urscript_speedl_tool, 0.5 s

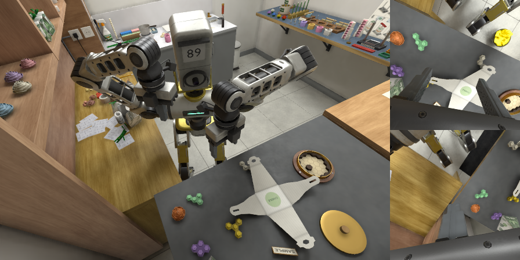R -136 391 412, 0 100 0, 95 0 -31, 0. L 56 478 341, 1 100 1, 81 -1 59, 78. Base. Camera 721, -6 75 66, 100 9 0

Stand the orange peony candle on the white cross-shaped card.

speedl(in_tool([0.000, -0.005, -0.004, 0.00, 0.00, 0.03]), a=5) # right
rq_move(255) # right
speedl(in_tool([0.003, -0.137, 0.084, 0.01, 0.00, -1.06]), a=5) # left
rq_move(74) # left
set_base([0.000, 0.000, 0.000])
